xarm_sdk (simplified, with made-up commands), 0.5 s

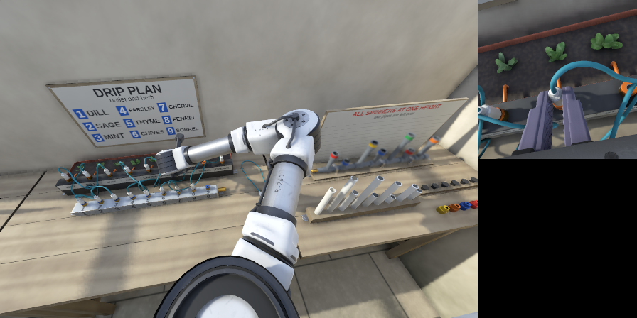R 778 135 119, 69 1 -72, 1 -100 0, 12. Base. Head -9 46. Camera 249 -12 658, 68 -11 -72, -15 -99 0
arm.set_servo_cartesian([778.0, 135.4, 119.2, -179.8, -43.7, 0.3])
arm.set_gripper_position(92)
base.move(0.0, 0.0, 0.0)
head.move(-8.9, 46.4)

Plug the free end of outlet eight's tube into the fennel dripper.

arm.set_servo_cartesian([778.0, 134.5, 90.5, -180.0, -43.6, 0.3])
arm.set_gripper_position(0)
base.move(-0.1, 0.0, 0.0)
